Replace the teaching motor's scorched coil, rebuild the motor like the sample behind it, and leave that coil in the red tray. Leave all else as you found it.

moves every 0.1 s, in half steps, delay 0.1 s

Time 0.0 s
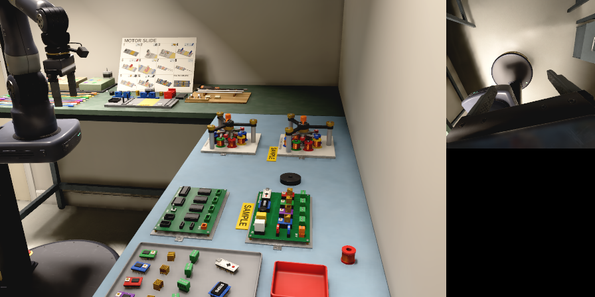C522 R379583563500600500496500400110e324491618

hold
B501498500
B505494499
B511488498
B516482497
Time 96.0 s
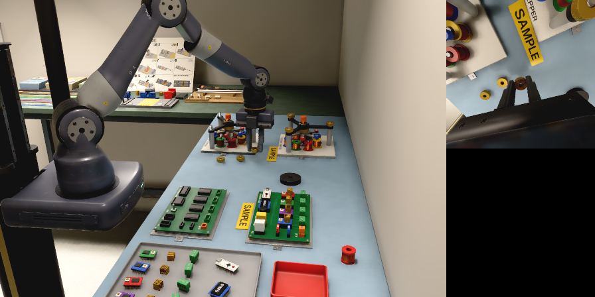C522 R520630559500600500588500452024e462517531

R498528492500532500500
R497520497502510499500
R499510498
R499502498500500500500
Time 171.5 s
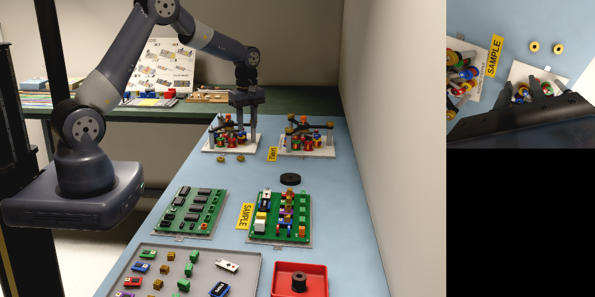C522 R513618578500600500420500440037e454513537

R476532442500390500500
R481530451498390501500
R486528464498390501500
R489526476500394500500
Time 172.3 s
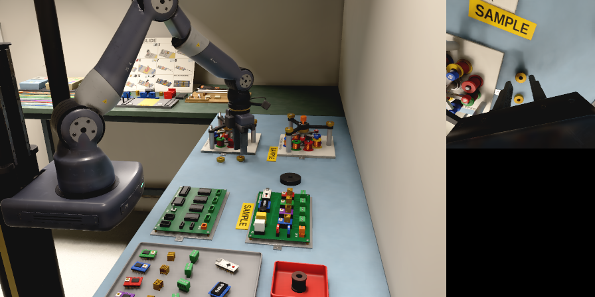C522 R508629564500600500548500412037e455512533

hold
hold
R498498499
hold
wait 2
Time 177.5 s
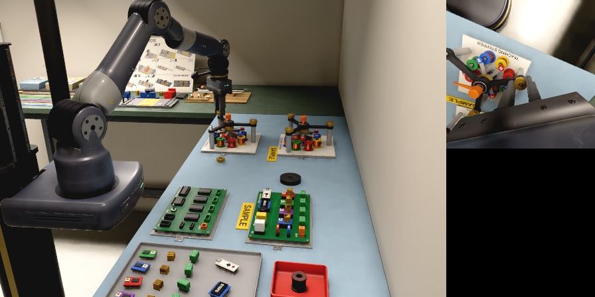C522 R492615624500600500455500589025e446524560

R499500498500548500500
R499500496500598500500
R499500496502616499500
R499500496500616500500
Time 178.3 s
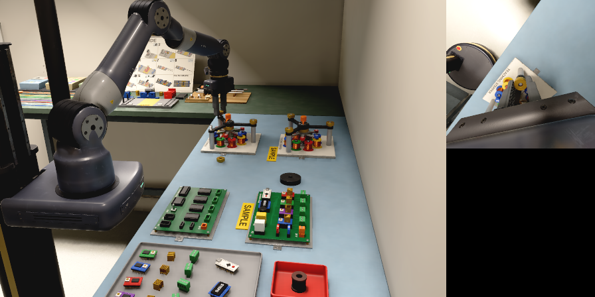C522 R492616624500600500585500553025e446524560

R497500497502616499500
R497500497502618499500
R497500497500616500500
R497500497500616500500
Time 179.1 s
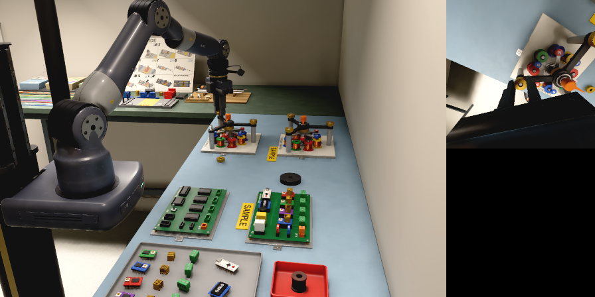C522 R492616624500600500534500406025e446524560

R495500497500618500500
R498500499502618499500
R498500499502618499500
R498500499502616499500
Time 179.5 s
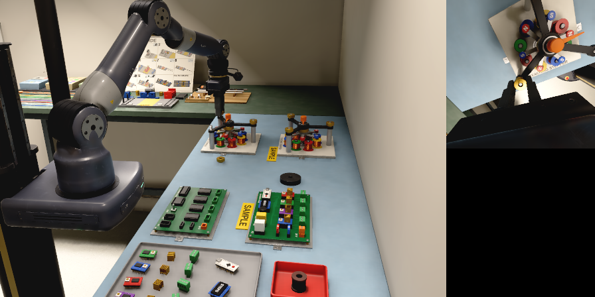C522 R492616624500600500448500415025e446524561

R498500499502616499500
R498500499502618499500
R498500499502620499500
R498500499502612499500
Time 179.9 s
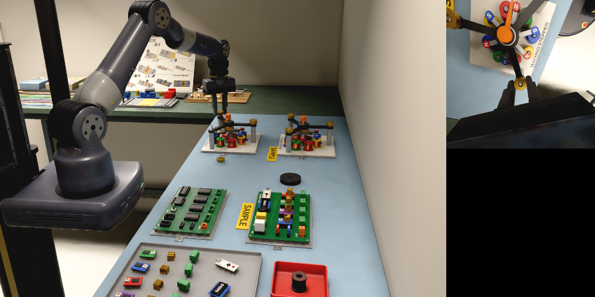C522 R492616624500600500401500486025e446524561

R498500499502568499500
R498502499502514499510
R498502499500454500509
R497500497499406498500
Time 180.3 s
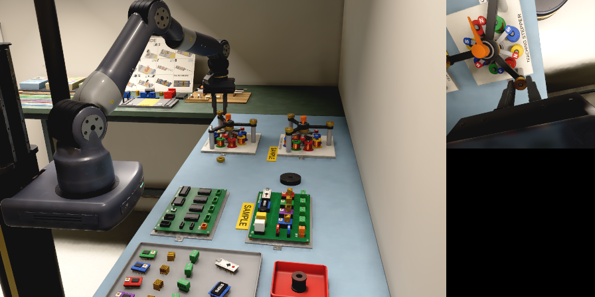C522 R492616624500600500400500501034e446524561

R499498498499386498500
R499496498500382500500
R499498498500382500500
R499498498500384500500
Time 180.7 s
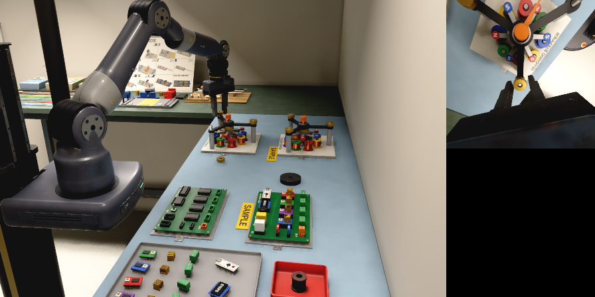C522 R492616624500600500435500424034e446524560

R499498498498382501500
R499498498498382501500
R498498499500384500500
R498498499500384500500
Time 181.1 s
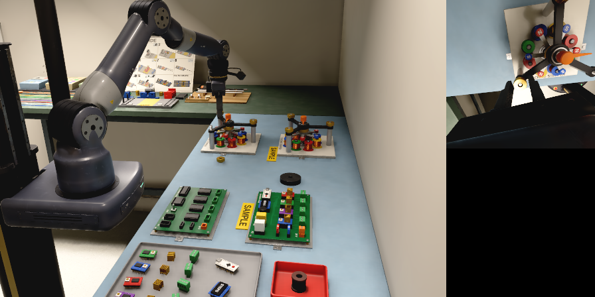C522 R492616624500600500519500402034e446524561

R499498498500384500500
R499500498500382500500
R499500498500384500500
R499498498498384501500
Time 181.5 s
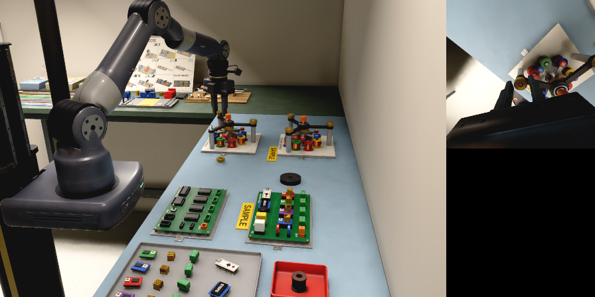C522 R492616624500600500588500453034e446524560

R499498498498382501500
R498498499500382500500
R498498499500384500500
R499498498500382500500
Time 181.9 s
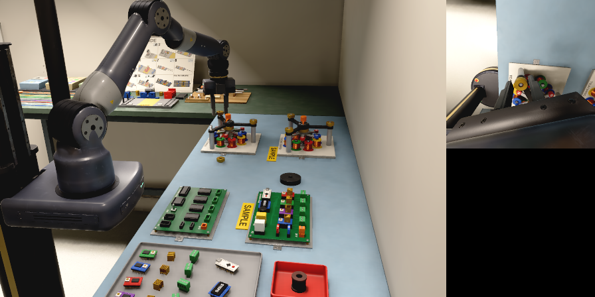C522 R492616624500600500592500539034e446524561

R499500498500382500500
R499498498500382500500
R498498499499384498500
R499498498499382498500
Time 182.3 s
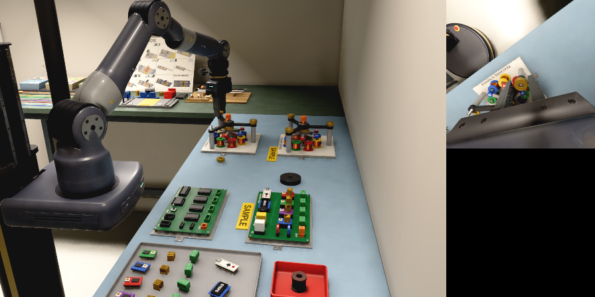C522 R492616624500600500527500596034e446524561

R499498498500384500500
R499498498500392500466
R499500498500434500500
R498498499500476500500
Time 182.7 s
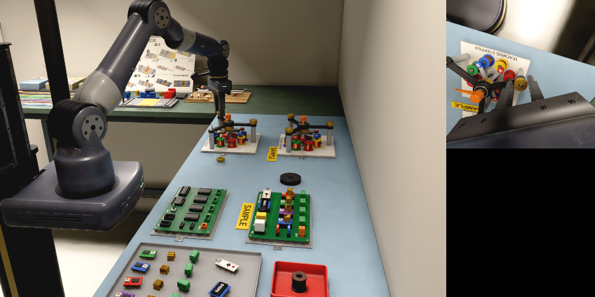C522 R492616624500600500456500590026e446524560

hold
R499498498500508500500
R499498498500550500500
R499498498500594500500
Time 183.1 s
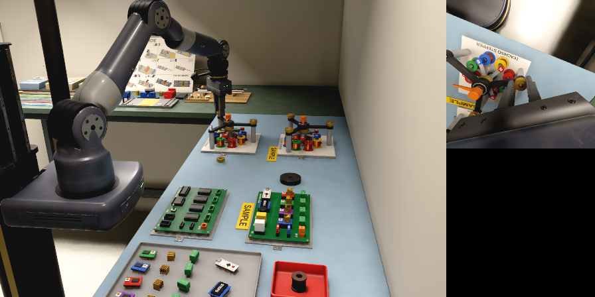C522 R492616624500600500469500595025e446524561

R499498498500614500500
R499498498502618499500
R499498496502618499500
R499498496502618499500
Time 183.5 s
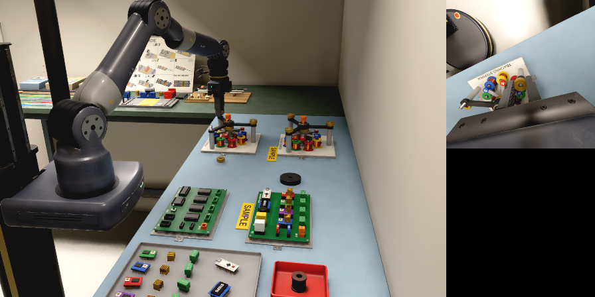C522 R492616624500600500553500585025e446524561

R499498496502618499500
R499498496502618499500
R499498496500616500500
R497498497500618500500
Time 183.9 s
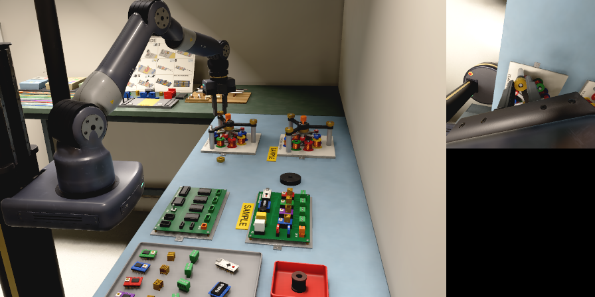C522 R492616624500600500599500512025e446524561

R497498497500618500500
R497498497500616500500
R497498497500616500500
R497496497502618499500
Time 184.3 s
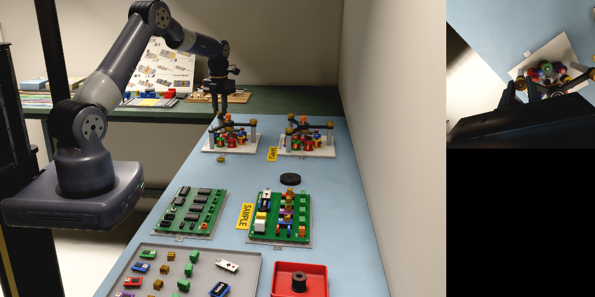C522 R492616624500600500572500430025e446524561

R497496497502620499500
R497496497500618500500
R497494497500618500500
R495494497502616499500
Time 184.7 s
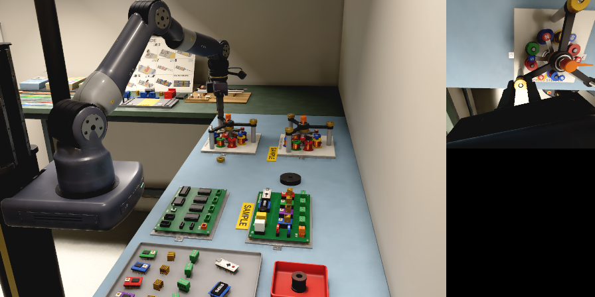C522 R492616624500600500490500400025e446524561

R495492497502618499500
R495492497502616499500
R495492497502616499500
R498492499502618499500
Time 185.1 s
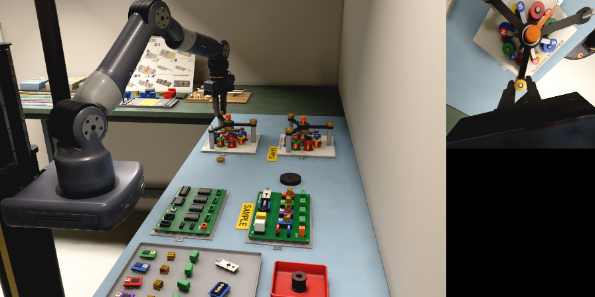C522 R492616624500600500416500445025e446524561

R498492499502618499500
R498492499502608499500
R498492499502568499500
R498492499502524499500
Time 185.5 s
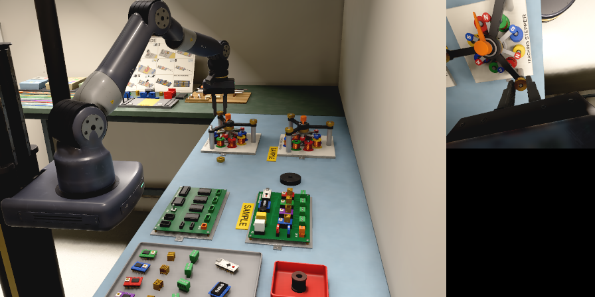C522 R492616624500600500401500515025e446524561

hold
hold
R498494499500450500510
R498496499500400500509
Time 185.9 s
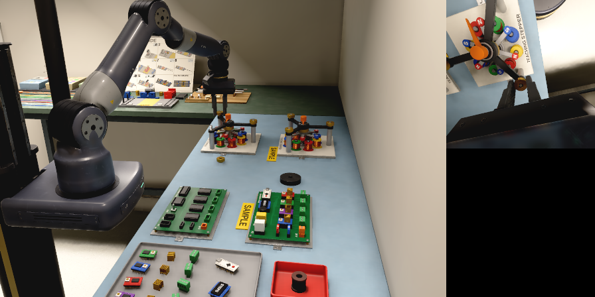C522 R492616624500600500400500502030e446524560

R498500499500384500500
R498502499500384500500
R499500498500384500500
R499498496500384500500
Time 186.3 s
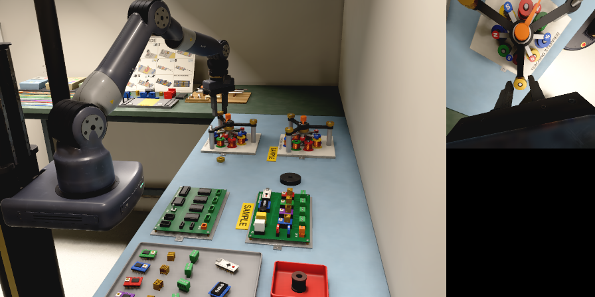C522 R492616624500600500435500424034e446524560

R499500496498382499500
R499500498499382498500
R498498501500382500500
R499498498498382501500
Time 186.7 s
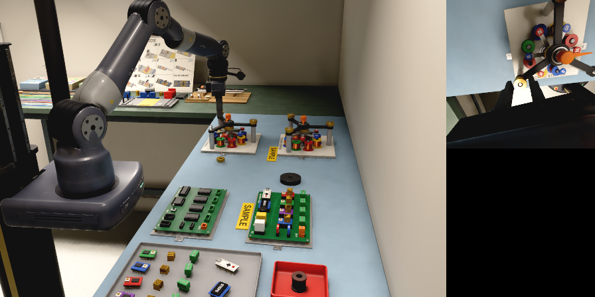C522 R492616624500600500518500402034e446524560

R499498498498382501500
R499498498500382500500
R499498498500382500500
R497498497500384500500
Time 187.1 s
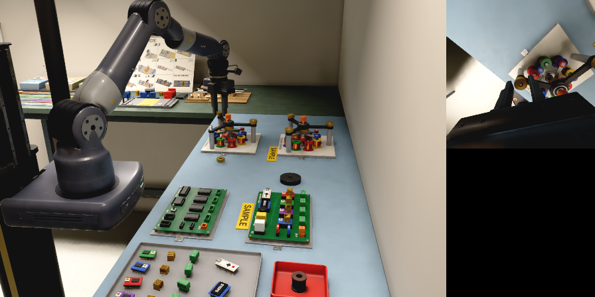C522 R492616624500600500588500453034e446524560

R498500499498384501500
R499498498498384501500
R499498498500382500500
R499498498500384500500
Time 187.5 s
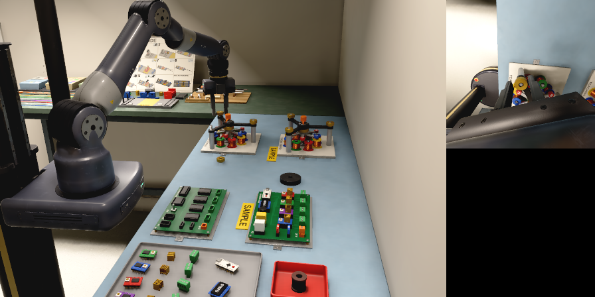C522 R492616624500600500592500539034e446524561

R499498498500382500500
R498500499500382500500
R499498498500382500500
R499498498500384500500
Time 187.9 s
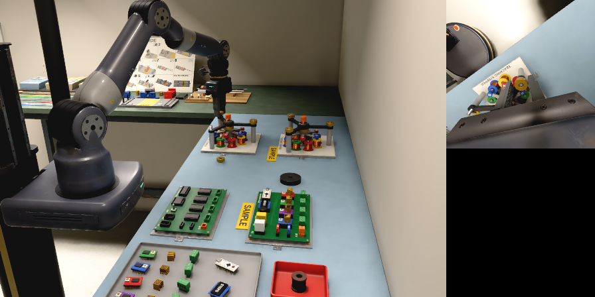C522 R492616624500600500527500596034e446524561

R499498498500384500500
R498498499500392500466
R498498499500432500500
R499498498500476500500
